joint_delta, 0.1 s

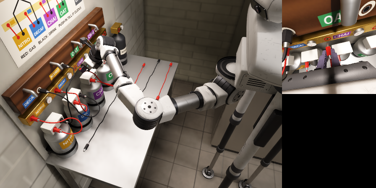R joints -49 95 78 97 -65 -74 -49, 905 7 325, 66 0 -75, -2 -100 -1, 15. Torso joints 648. Base. Camera 357 671 987, 25 -64 -73, -95 -32 -4

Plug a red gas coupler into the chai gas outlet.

R512497501480503510514485 B500500500
